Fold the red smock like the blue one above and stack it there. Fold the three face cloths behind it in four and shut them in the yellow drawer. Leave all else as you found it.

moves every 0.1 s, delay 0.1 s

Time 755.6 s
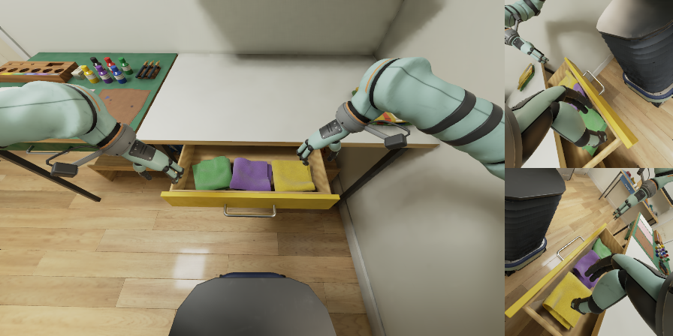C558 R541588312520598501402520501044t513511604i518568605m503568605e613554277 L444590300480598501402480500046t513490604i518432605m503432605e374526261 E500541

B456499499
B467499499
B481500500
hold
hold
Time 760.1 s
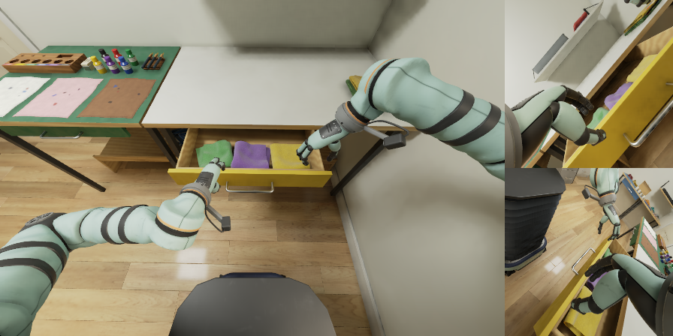C558 R541588312520598501402520501044t513511604i518568605m503568605e613554274 L476606309505589545486545412040t513487604i518435605m503435605e396591266 E500541

L513511494513494499500
L513512493513494499500
L514512494513494498500
L513513494513496498500e516512498
L512514495513498498500e512507501
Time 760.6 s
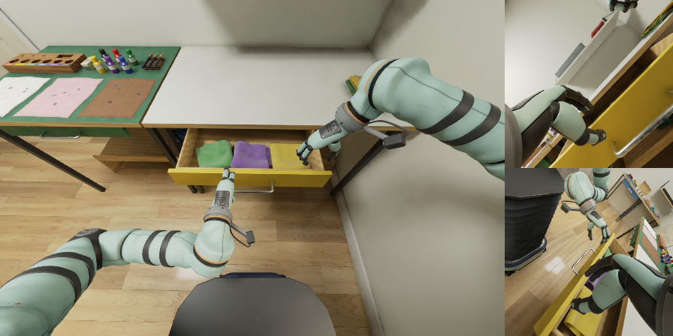C558 R541588312520598501402520501044t513511604i518568605m503568605e613554274 L484612306501575566498566425040t513487604i518435605m503435605e407604261 E500541

L511515496513500499500e510504501
L510515496513502499500
L510516495514503499500
L510517495514503500500
L510516496513503500500
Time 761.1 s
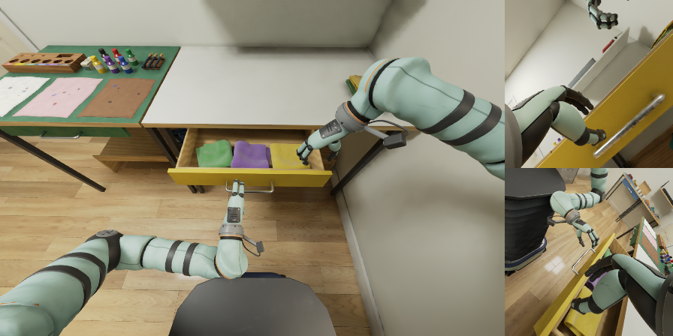C558 R541588312520598501402520501044t513511604i518568605m503568605e613554274 L490621304504555583498583445040t513487604i518435605m503435605e413607260 E500541

L509515497513502499500
L508513497511502499500
L507511497509502500500
L504506498505501500500
hold
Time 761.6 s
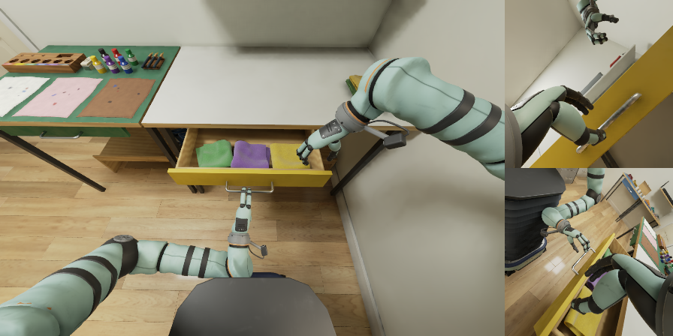C558 R541588312520598501402520501044t513511604i518568605m503568605e613554274 L495628303507536593497593464040t513487604i518435605m503435605e420611258 E500541

L499500499
Le500498504
hold
hold
L500500505
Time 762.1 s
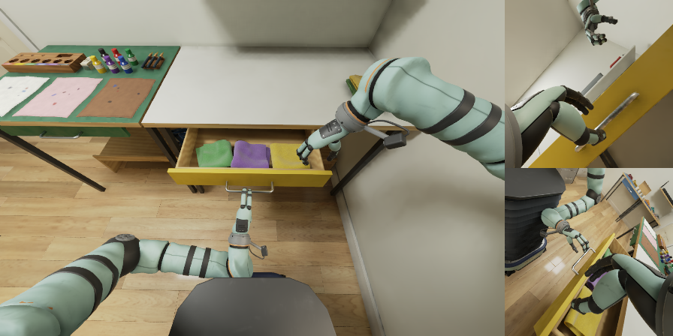C558 R541588312520598501402520501044t513511604i518568605m503568605e613554273 L495629303508536593497593464040t513487604i518435605m503435605e420611259 E500541

L500503511
L500504513
L500504513
L500504513
L500503512
